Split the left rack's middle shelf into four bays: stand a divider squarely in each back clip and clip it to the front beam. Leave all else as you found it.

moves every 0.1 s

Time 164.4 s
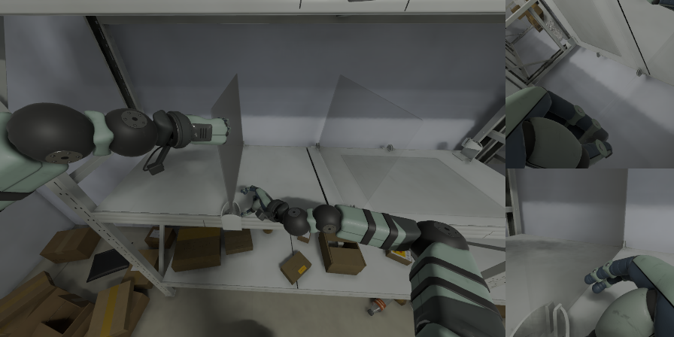C539 R491616341421559518503476597070t512498604i520581606m506580605r492534555e598592293 L477552346502525597401484506000t513468604i518456605m505459605r490461602e396547269 E494539

L499510491503499500500
L500510491
L499509492501500500500
hold
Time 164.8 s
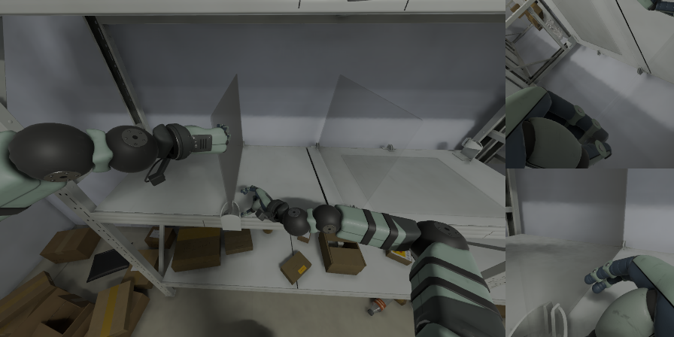C539 R491616341421559518504476597070t512498604i520581606m506580605r492534555e597592292 L477555344501522598401485505000t512468604i518457605m505458605r490461602e393549267 E494539

L498504497500500501500
hold
R499499499
Lt499476488i499514493m500509495r501504498
Lt499491497i500505498m500503499r500501499
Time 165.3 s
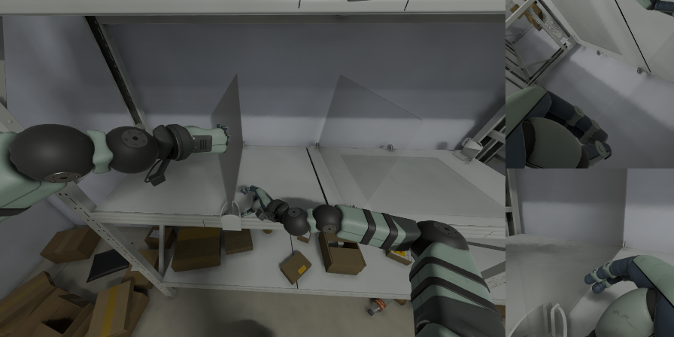C539 R491616341421559518504476597070t512498604i520581606m506580605r492534555e597592292 L477555344501522598401484505000t512468604i516457605m506458605r490461602e393549267 E494539

Lt500501500i501500500m499500500r500499500
Li502499500m499499500
Li500499500r500499500
Lt501500499m500499499r500499500
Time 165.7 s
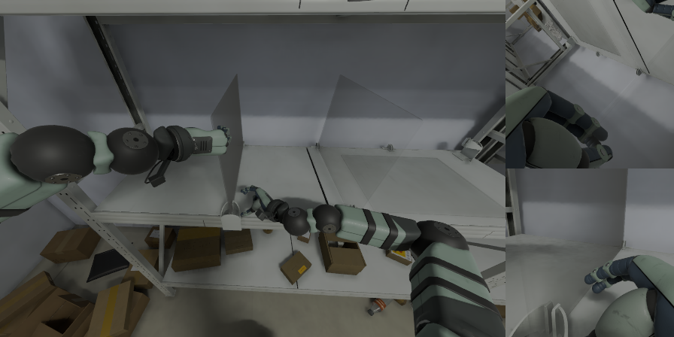C539 R491616342421559518504476597070t512498604i520581606m506580605r492534555e598592293 L477556344501522598401484505002t512470604i518454605m505456606r490459602e393549268 E494539

Lt501502499i500498499m500497499r500497500
Lt501507500i500493499m500491500r500493500
Lt500509500i500488499m499487499r500486500
Lt500511501i500485499m499486499r500484500
